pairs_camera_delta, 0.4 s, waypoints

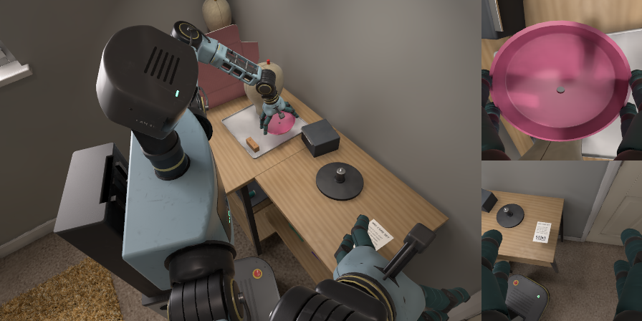R 205 137 378, 66 0 75, 63 54 -55, 112, tips 19 -66 131, 19 66 131, -19 66 131, -19 -66 131. L 156 -160 1189, 31 51 80, -89 46 5, 112, tips 19 71 128, 19 -73 127, -19 -74 127, -19 71 128. Base. Camera 934, -14 -63 -77

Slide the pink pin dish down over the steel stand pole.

R: position x=-1 y=+0 z=+0 rotation rx=+0.0 ry=-0.1 rz=+0.0 | L: position x=+47 y=+29 z=-82 rotation rx=-6.8 ry=-9.2 rz=-24.2 thumb thumb_x=+0 thumb_y=-7 thumb_z=+3 index index_x=+0 index_y=+9 index_z=+4 middle middle_x=+0 middle_y=+13 middle_z=+6 ring ring_x=+0 ring_y=-8 ring_z=+3 | base forward=+0 left=+0 turn_left=+0.0
